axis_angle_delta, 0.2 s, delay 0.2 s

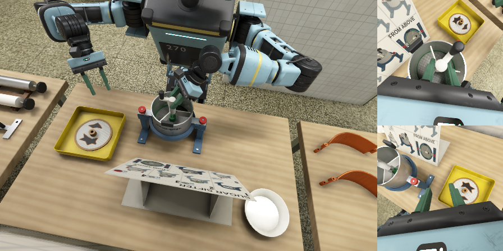R 473 -258 248, 48 38 -79, 62 -78 0, 43. L 462 4 229, 32 -52 -79, -86 -52 -1, 25. Base. Camera 897 104 803, -52 -4 -85, -17 98 6

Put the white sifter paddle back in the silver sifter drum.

right position: 0.0 0.0 0.0
left position: 0.0 0.0 -3.1; rotation: 0.85 0.51 0.13 0.2; gripper: 1.7
base: 0.0 0.0 0.0
